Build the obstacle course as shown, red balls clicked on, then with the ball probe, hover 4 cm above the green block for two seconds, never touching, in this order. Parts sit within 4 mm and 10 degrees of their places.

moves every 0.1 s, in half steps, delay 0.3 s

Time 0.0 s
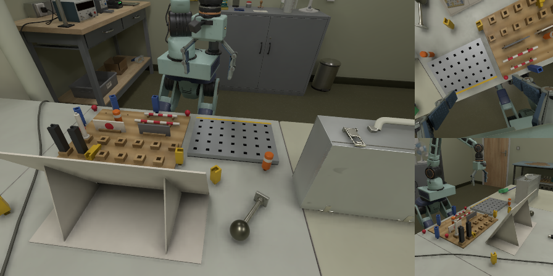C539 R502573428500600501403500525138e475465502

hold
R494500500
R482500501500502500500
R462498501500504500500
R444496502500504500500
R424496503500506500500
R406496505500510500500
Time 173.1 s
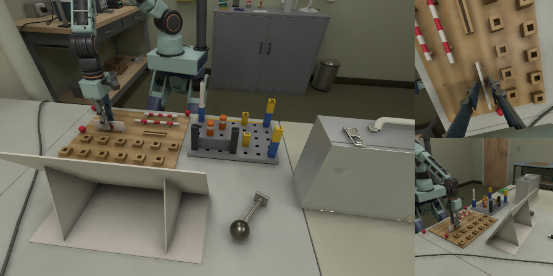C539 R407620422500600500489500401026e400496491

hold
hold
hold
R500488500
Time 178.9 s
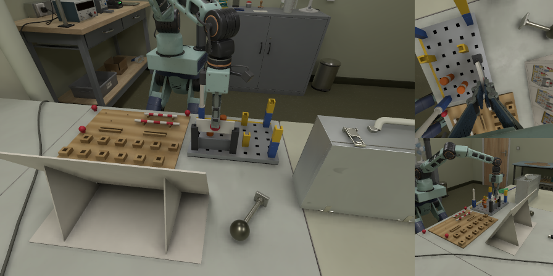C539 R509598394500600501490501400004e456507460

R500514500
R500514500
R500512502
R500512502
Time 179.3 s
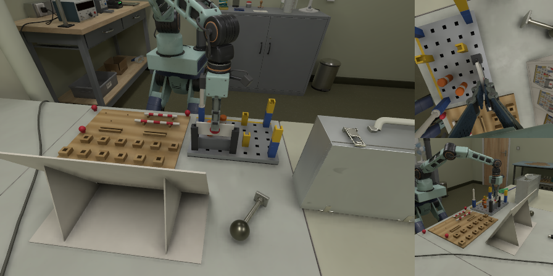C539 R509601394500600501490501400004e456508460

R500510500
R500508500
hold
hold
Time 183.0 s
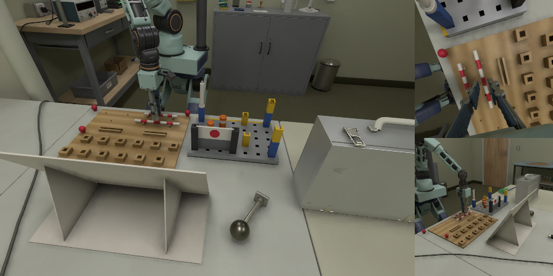C539 R452615433500600501489501401026e421484488

R498504500
R498512502
R498522502498498498500
R498528502
R498528502
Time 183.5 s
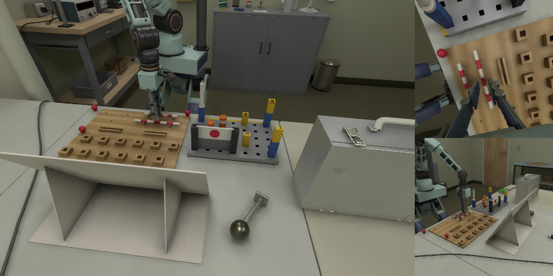C539 R452616434500600501488501401026e421485488

R498524502
R500516500
R500510500
hold
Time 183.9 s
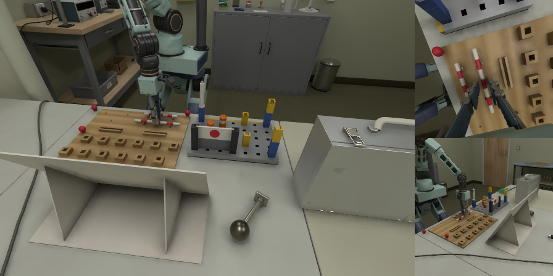C539 R451622434501600500489500401026e420487485

hold
R500500500500500500474
hold
hold
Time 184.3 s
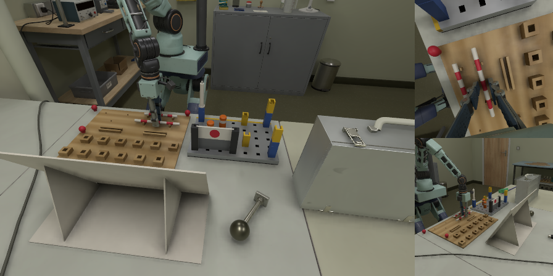C539 R451624434501600500489500401026e420488484

hold
hold
hold
hold
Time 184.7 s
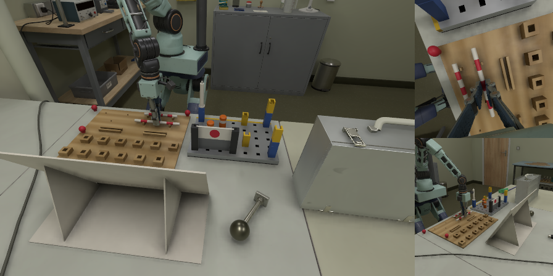C539 R451624434501600500489500401011e420488484

hold
R500488500
R500472500e495488516
R502450500500506500500e498478530
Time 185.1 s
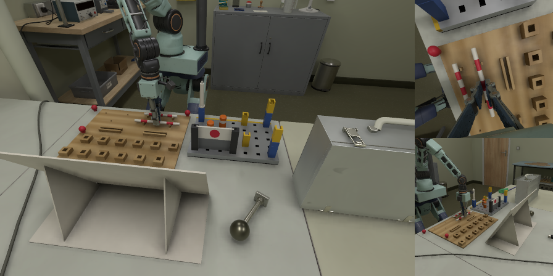C539 R451624434501600500489500401010e420488484

R504430498500512500500e507468540
R514408493500520500500e517460547
R527394486502528500500
R552396472502536500500
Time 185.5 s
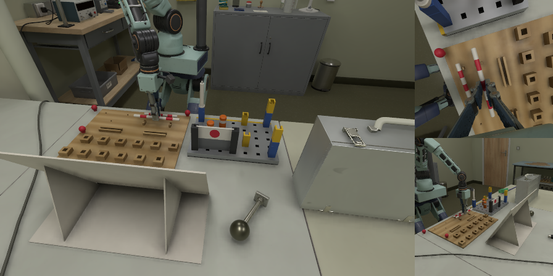C539 R451616434500600499486500401010e420485487

R573408459500542500500
R595434447500546500500
R606460442500546498500
R614482440500550498500
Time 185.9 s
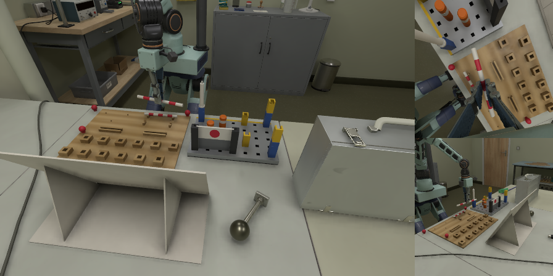C539 R460595429500600499464499407010e426477496

R618494442500552498500
R625500449498552498500e568540437
R623502457498552500500e572538447
R626500469498552500500e579538456
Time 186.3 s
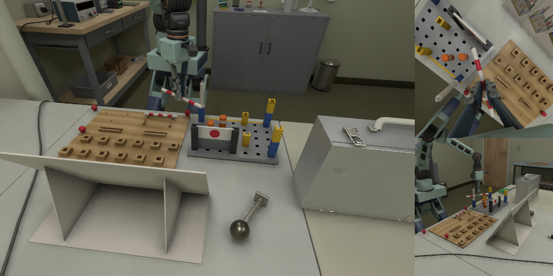C539 R482587417500600500433500425010e438479487

R629500477498552498500
R630500489498550498500
R630500497498548498500
R631500505498544498500
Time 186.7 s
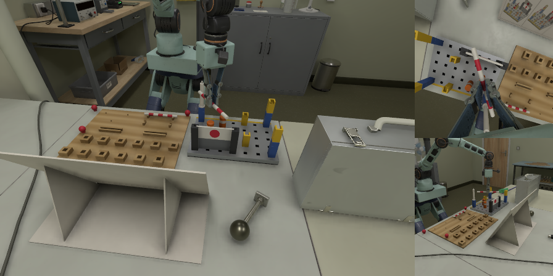C539 R509587409499600501410500457010e455488474

R629500509498540498500
R617500510498534498500
R603500511498526498500
R583500508498518498500
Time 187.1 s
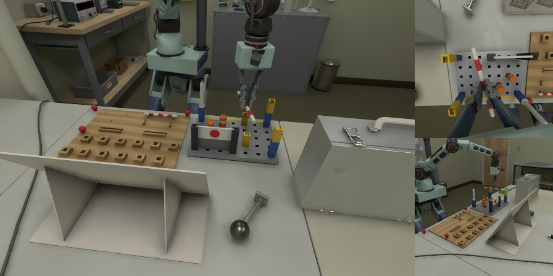C539 R538587409500600501401500490010e475497470

R567502507500514500500
R540510503500508500500
R516518501
R502516500
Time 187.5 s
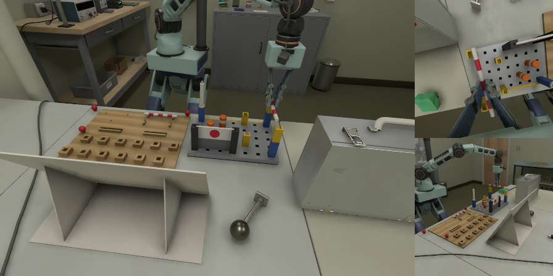C539 R558587411500600500400500508010e492508470

R500510500
R500504500
hold
hold
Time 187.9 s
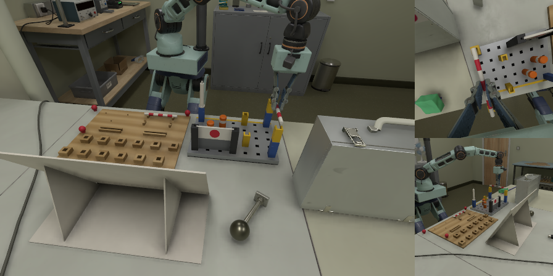C539 R562590411500600500401500511010e497512470

hold
R500502500
R498508500
R498512500
R498512500
R498510500
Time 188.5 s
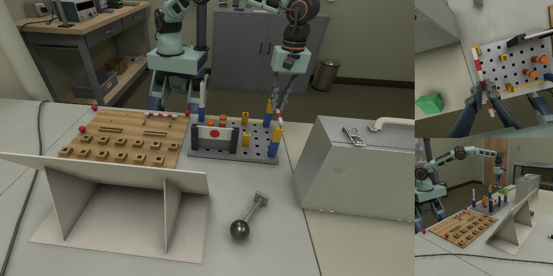C539 R562591411500600500401500510010e497512470

R498510498
R500510498
R500512500
R500512502
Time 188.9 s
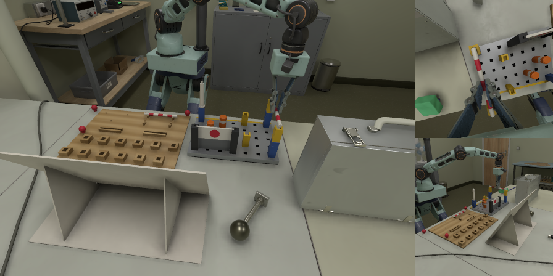C539 R561593411500600500401500510010e496512470

R500512500
R500510498
R500510500
R500510500
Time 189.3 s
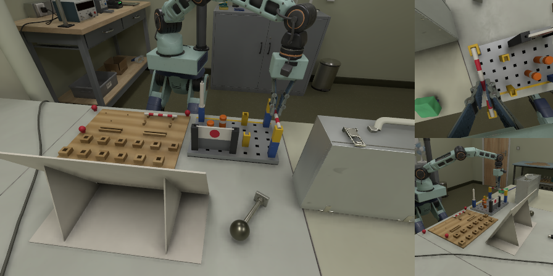C539 R561596411500600500401500510010e496513470

R500500500500500500500
hold
hold
hold
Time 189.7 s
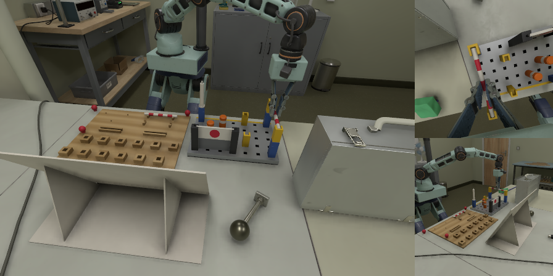C539 R561597411500600500401500510010e496514469

hold
hold
R500500500500500500515
R500500500500500500512
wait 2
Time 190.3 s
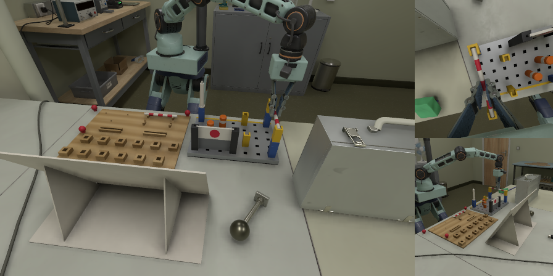C539 R561596411500600500401500510010e496514469

hold
R500492500
R500480500
R488466501500498500500
R470456500500494500500
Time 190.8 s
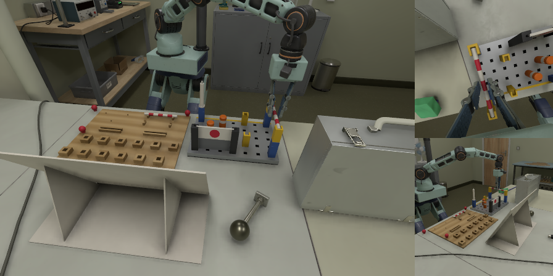C539 R561596411500600500401500510022e496513469

R436460501500484500500
R404474503500476502500
R382488502500468502500
R372494503500462500500
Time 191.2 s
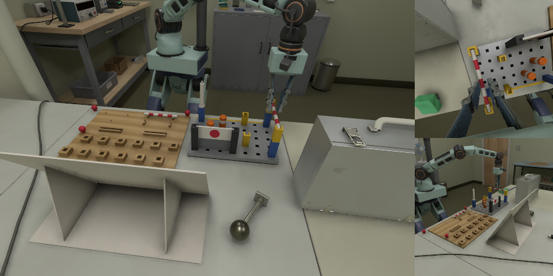C539 R558590411500600500400500508022e494509470

R370498507502458500500
R373498513502456502500e407454519
R373500519502452502500
R374500527502450502504
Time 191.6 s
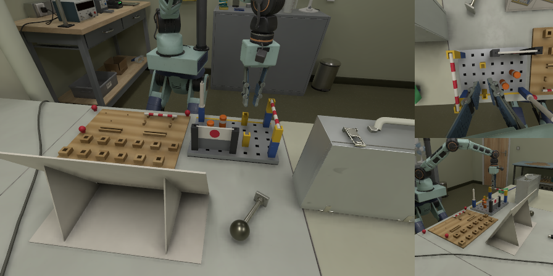C539 R535586412500600499401500485022e475494473

R376500537502448502500
R381500546500448502500
R384500554500448502500
R388500562502448502500
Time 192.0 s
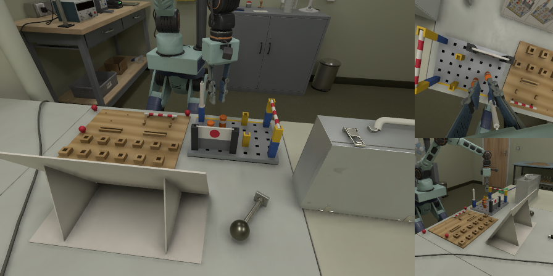C539 R507586416500600499412500452023e455483480

R391506570502448502500e451468572
R395514574502450502500
R403534569502454502500
R412556562502458502500
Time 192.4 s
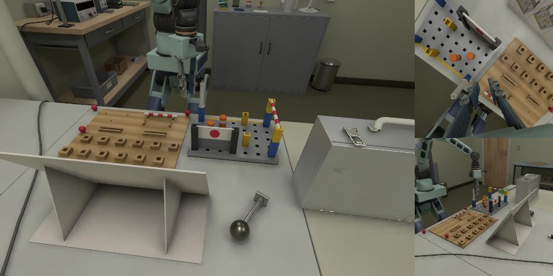C539 R485586425500600499434499425026e442474494

R429576549502464502500
R452584533502470502500
R475580518502478502500
R489568509500484502500
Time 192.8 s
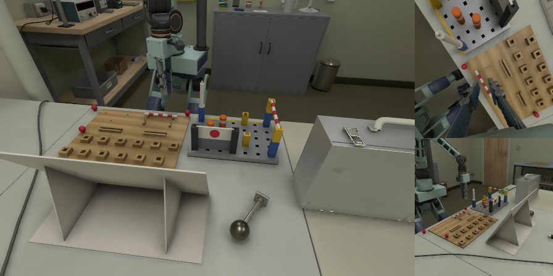C539 R461593442501600499468499405026e434469507

R496552504500490502500
R498536502
R500522500500498500500
R500512498
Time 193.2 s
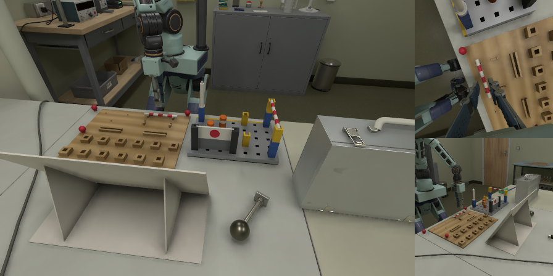C539 R454610447500600500486500401026e428474500

hold
R500502500
hold
hold
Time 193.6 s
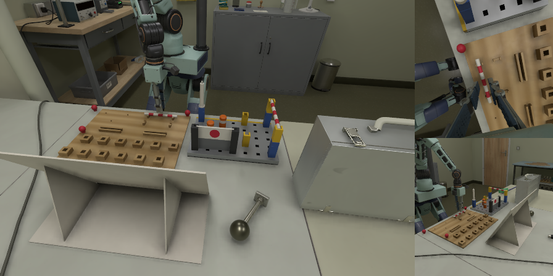C539 R454616447500600500488500401026e427477495

R498504500
R496512502
R496520502498498500500
R496526502498496500500
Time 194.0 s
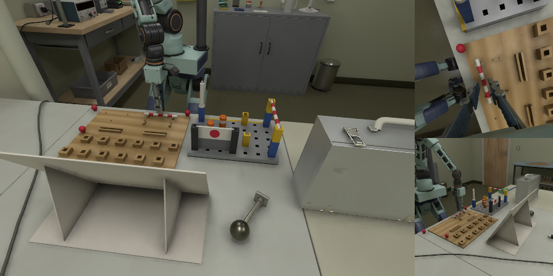C539 R454616447500600500488500401026e427477495

R498526504
R500524502
R500516500
R500510498
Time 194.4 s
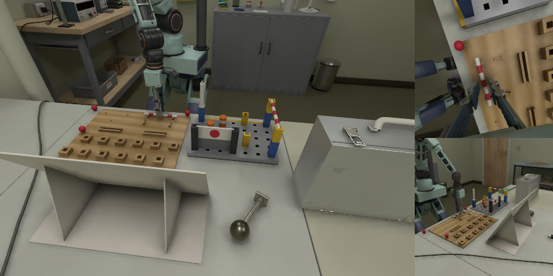C539 R453621448500600500490500401026e427479492

hold
R500502500
hold
R500500502500500500474
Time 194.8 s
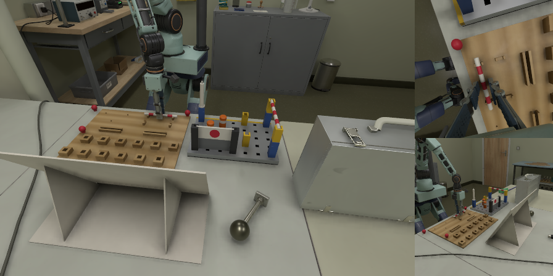C539 R453624448500600500490500401026e427481489

hold
R500500500
hold
hold
hold
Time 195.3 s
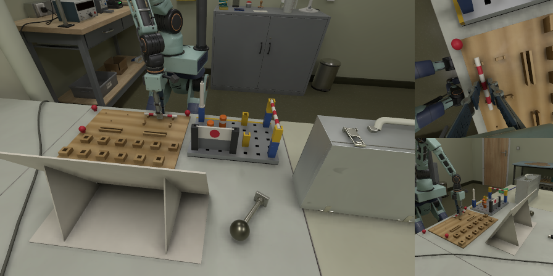C539 R453624448500600499490500401017e427481489

hold
hold
R500488500
R500474500
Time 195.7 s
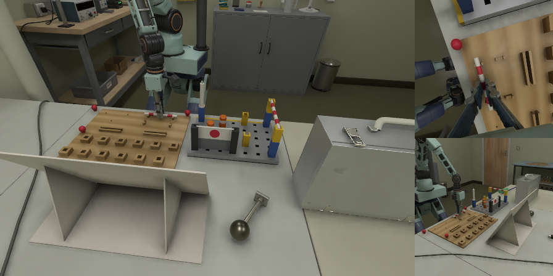C539 R453624448500600499490500401010e427481489

R500452500500506500500
R502430498500512500500
R508406493500522500500e511462567
R515392487502528500500
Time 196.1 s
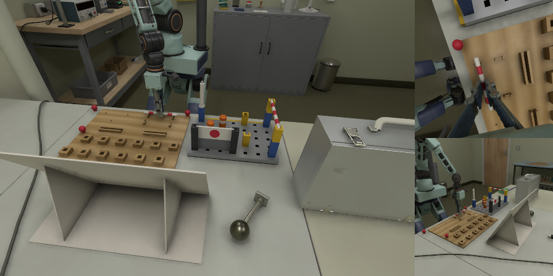C539 R453623448500600499490500401010e427479491

R528388476502534500500
R545392463502540498500
R568414447502546498500
R585440432500548498500
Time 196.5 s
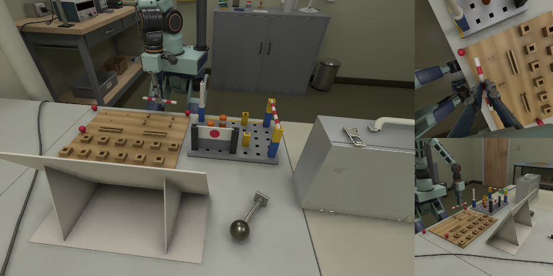C539 R454603446500600499475499403010e430471505

R597470425500550500500
R605490426500552500500
R614500434498552498500
R618500446498554498500
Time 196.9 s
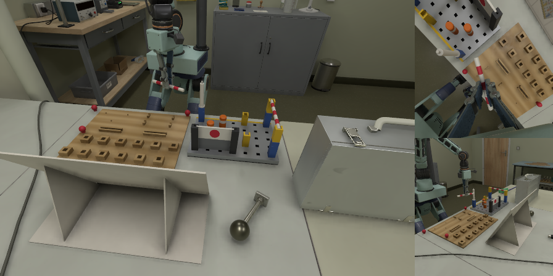C539 R468584436500600500445500416010e438469506

R624498461498554498500
R628500473498552498500
R629502487498550498500
R628506497498548498500e572532469
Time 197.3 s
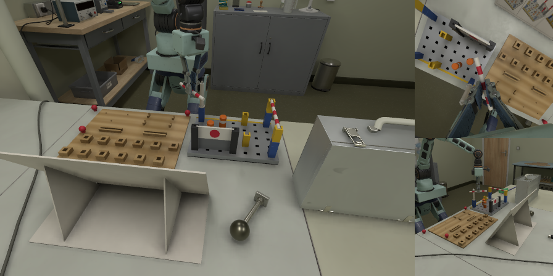C539 R491583422499600501417500444010e447477488

R625524503498544498500e572538471
R613546506498540498500e572542473
R586566504498534498500
R556578502498526498500
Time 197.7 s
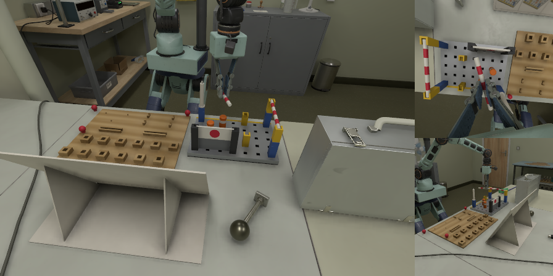C539 R515583418500600501403500474010e463484479

R528574500498520498500
R510564499500514498500
R502548500500508498500
R500534500
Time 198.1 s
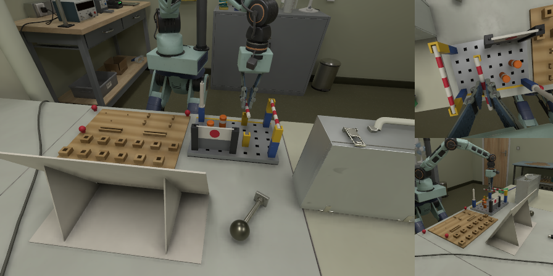C539 R537594419499600501400499502010e477494473

R500518500
R498510500
hold
hold
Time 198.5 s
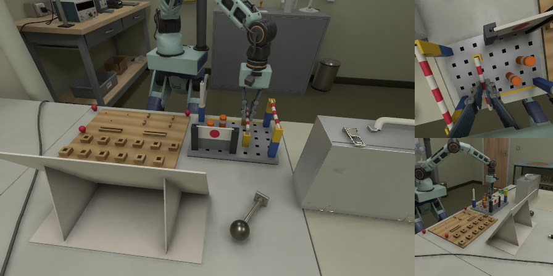C539 R540607419500600500401500511010e480498471

hold
R500502498
R500508498
R500512498502498500500
R500512498
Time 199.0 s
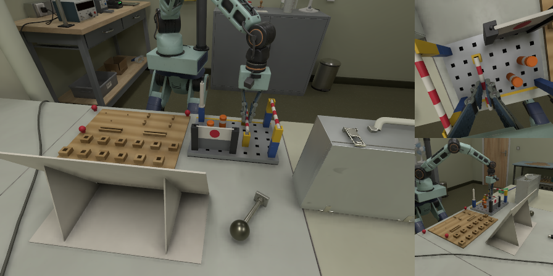C539 R540609419500600500401500511010e480499471

R500510500
R500510500
R500512500
R500512500
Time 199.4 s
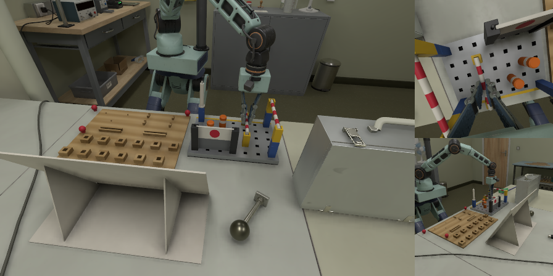C539 R540611419500600501400500510010e480500470

R500510500
R500510500
R500512500
R500512502
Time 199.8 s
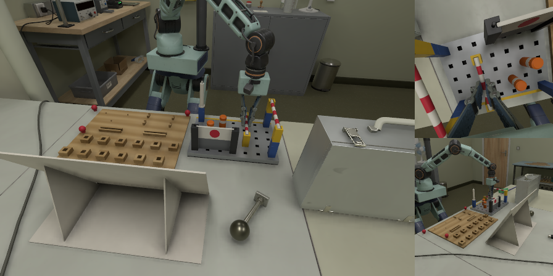C539 R540613419500600501401500510010e481501469

R500500500
hold
hold
hold
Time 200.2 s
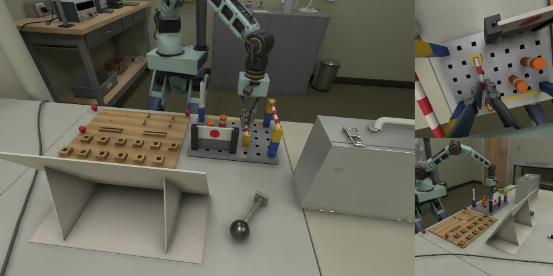C539 R540614419500600501401500510010e481502469

hold
hold
R500500500500500500515
R500500500500500500512
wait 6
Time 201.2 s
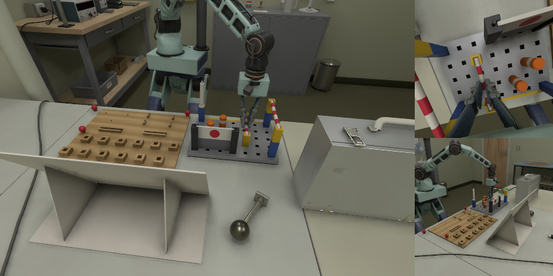C539 R539614419500600501401500510010e481502469

hold
R500492500
R500478502
R496460506
R493446515500498500500
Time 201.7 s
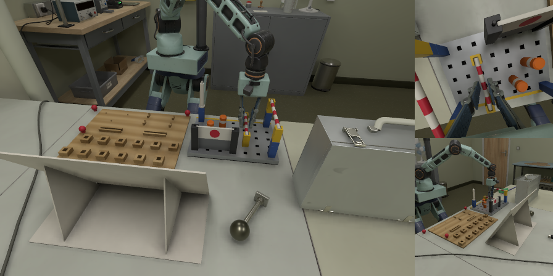C539 R539614419500600501401500510022e481502469

R481448541500494500500
R469458570500492502500
R460474589500488500500
R456488593502486500509
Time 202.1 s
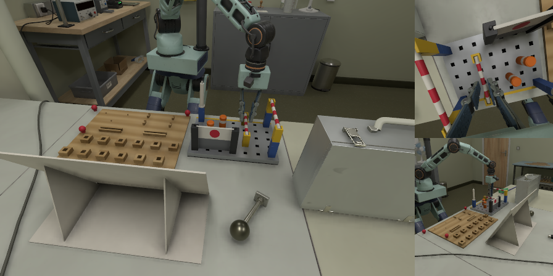C539 R539606420500600501400500509022e479497472

R446498592502486502500
R440500584500486502519
R425500569502484500500
R412500554502484500509
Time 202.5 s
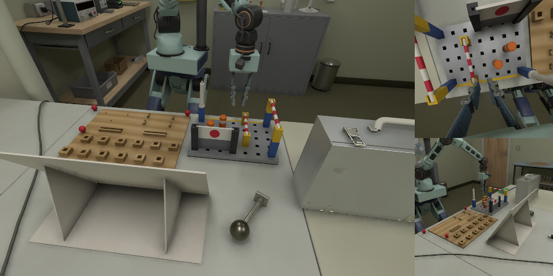C539 R531600438500600500400500501025e471483483

R400500531502484502500e449472542
R399500513502484502500e450480534
R396506499502486502500e456486525
R399510491500488502500
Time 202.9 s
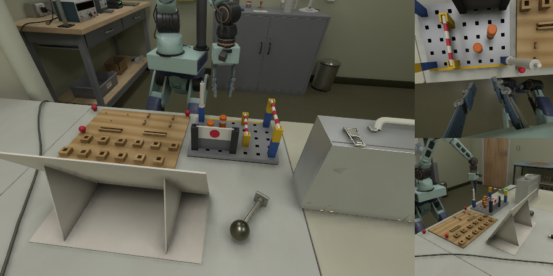C539 R515600453501600500401500490046e463473496

R411520490500490502500
R427532493500492502500
R450540496500494502500
R470540496500496500500
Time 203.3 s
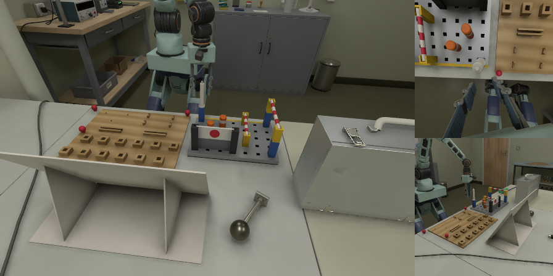C539 R495601455500600500402500480046e453469503

R488532497500496500500
R496526500
R500516500
R500510500
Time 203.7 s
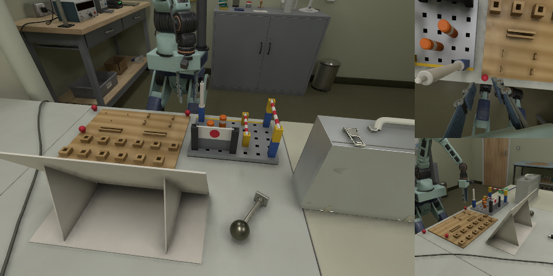C539 R481609453501600500403500474046e449471499

hold
hold
hold
R500508502500500500497
